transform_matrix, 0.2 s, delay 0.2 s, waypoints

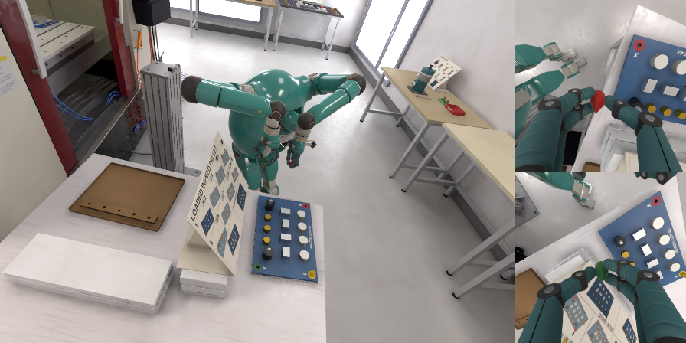R 343 -299 275, -1 0 -100, 92 38 -1, 10, tips 0 -14 145, 12 12 146, -12 13 146. L 343 -125 194, -2 -1 -100, 88 -47 -1, 10, tips 0 13 145, 12 -15 146, -12 -12 146. Base. Camera 957 -885 969, -55 50 -67, 56 82 15
right matrix: -0.381 0.924 -0.006 0.343 0.924 0.381 0.000 -0.299 0.002 -0.006 -1.000 0.275; gripper: 0.010; thumb: 0.000 -0.014 0.145; index: 0.012 0.012 0.146; middle: -0.012 0.013 0.146
left matrix: 0.467 0.884 -0.016 0.343 0.884 -0.467 -0.005 -0.125 -0.012 -0.012 -1.000 0.194; gripper: 0.010; thumb: 0.000 0.013 0.145; index: 0.012 -0.015 0.146; middle: -0.012 -0.012 0.146
base: 0.000 0.000 0.000

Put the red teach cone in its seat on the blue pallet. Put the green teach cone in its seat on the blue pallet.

right matrix: -0.390 0.921 -0.008 0.344 0.921 0.390 -0.003 -0.298 0.000 -0.009 -1.000 0.274; gripper: 0.000; thumb: 0.000 -0.003 0.140; index: 0.012 0.002 0.142; middle: -0.012 0.004 0.143
left matrix: 0.467 0.884 -0.017 0.343 0.884 -0.467 -0.005 -0.124 -0.013 -0.013 -1.000 0.194; gripper: 0.000; thumb: 0.000 0.005 0.141; index: 0.012 -0.005 0.142; middle: -0.012 -0.009 0.144
base: 0.088 0.055 0.132
